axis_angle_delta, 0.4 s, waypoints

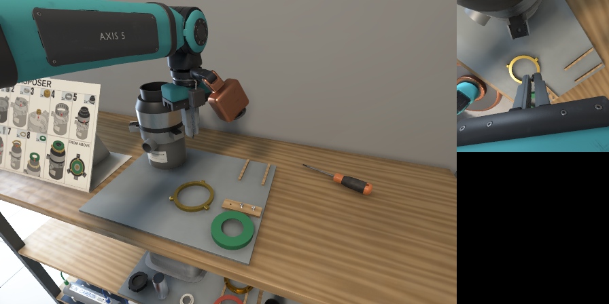R 734 -126 182, 0 0 -100, 84 -55 0, 8. Base. Camera 257 -358 461, 80 23 -55, 28 -96 0

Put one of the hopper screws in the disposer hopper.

position: 2.7 5.1 4.4; rotation: 0.97 -0.12 0.20 0.4; gripper: 0.0
base: 0.0 0.0 0.0
